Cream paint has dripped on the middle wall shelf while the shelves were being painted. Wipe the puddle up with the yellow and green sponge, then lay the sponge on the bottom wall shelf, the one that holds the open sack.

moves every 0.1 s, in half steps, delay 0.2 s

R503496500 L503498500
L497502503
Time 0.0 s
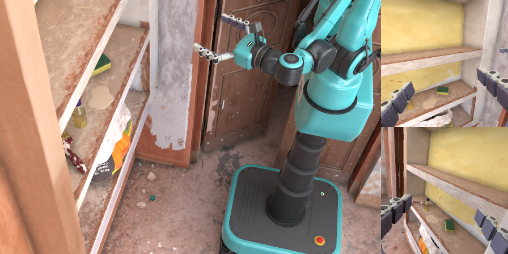C550 R519735627419507441441504581116e635664630 L525730530422507562560482578116e635664543

L491510508498502499500
R503498500 L476524516494502498500
L458540527491504495500
L441560539487506491500
L424574549484508491500
L416584555481508489500
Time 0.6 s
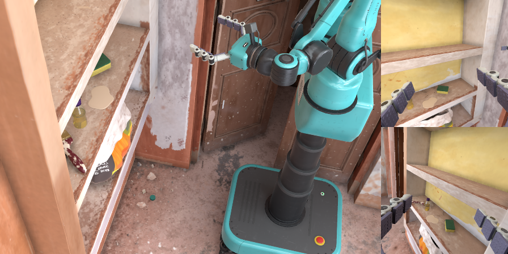C550 R519735627419507441441504581116e635664630 L522734532422509562560483578116e631663539

L412588557481510489500
L411590558481510489500
L411590558481510489500
L410592560479508487500
L410592560479508487500
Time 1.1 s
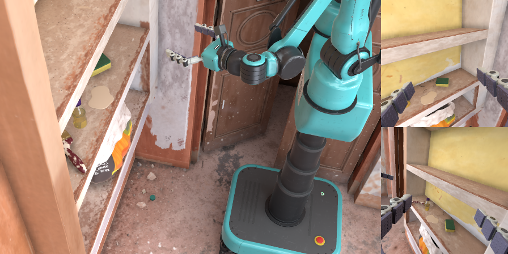C550 R518735627419507441442504581116e635664630 L506750542427521565564487576116e612665529

L410592560479508487500
L410590560479510487500
L411590558479510487500
L411590558481510489500
L409590557481508489500
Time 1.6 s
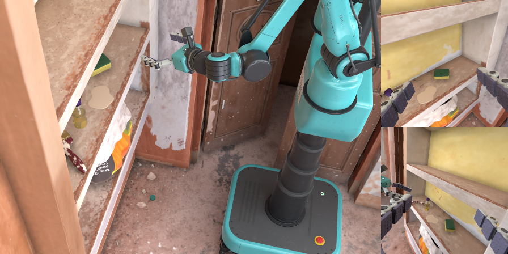C550 R519735627419507441442504581116e635664630 L488768554433535565567492573116e590672527

L409590557481508489500
L408590558481508489500
L410590560481508489500
L411590558481508489500
L411588558479508487500
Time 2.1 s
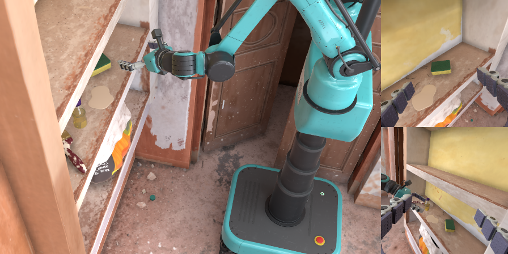C550 R519735627419507441442504581116e635664630 L469786565440548564572496570116e572684531

L416584555481508489500
L423576550482508490500
L438562542487506491500
L454544529490504494500
L474526518
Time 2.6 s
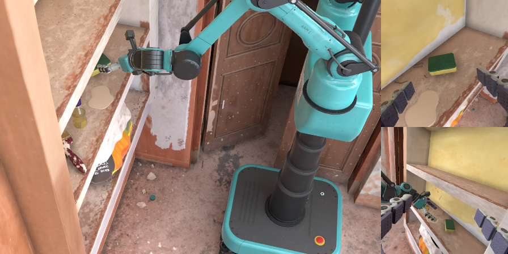C550 R518735627419507441442504581116e635664630 L452804577448560561576499565116e558698537

L488512508
hold
hold
hold
hold
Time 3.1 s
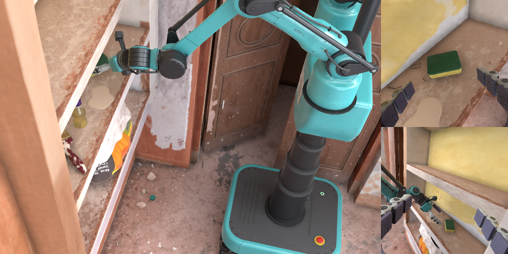C550 R519735627419507441441504581116e635664630 L445811581451564559577500564116e553705540

L503496500
hold
L506492500
hold
L504492498
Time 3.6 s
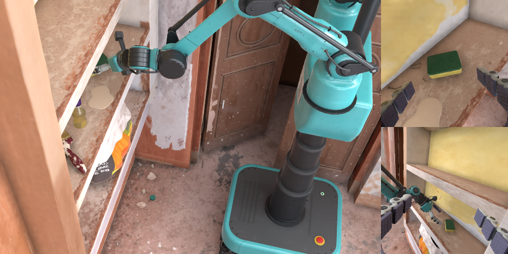C550 R519735628419507441441504581116e635664630 L445811581451564559577500564116e553705540

hold
hold
hold
L496502507
L490510515
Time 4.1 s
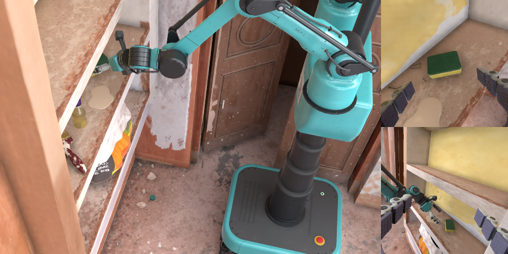C550 R519735627419507441441504581116e635664630 L446810581451564559577500564116e553704540

L476522532
L462536544
L450548555
L448554558500498500500
L455552553
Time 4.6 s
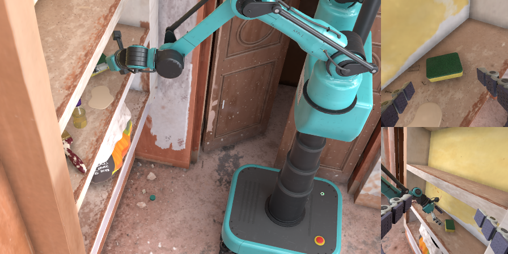C550 R519735627419507441442504581116e635664630 L443813584451564559577500564116e551708542

L465544544499498502497
L477532530
L487520518
L494510508
hold
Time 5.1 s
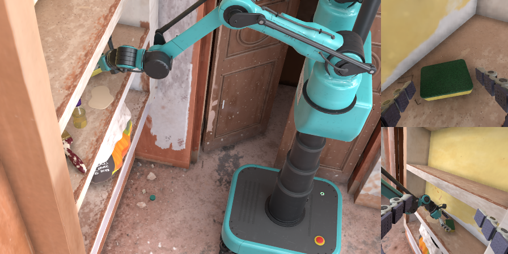C550 R518735628419507441441504581116e635664630 L434823594451564558576500565113e546721547

hold
L503498500500500500461
hold
hold
hold
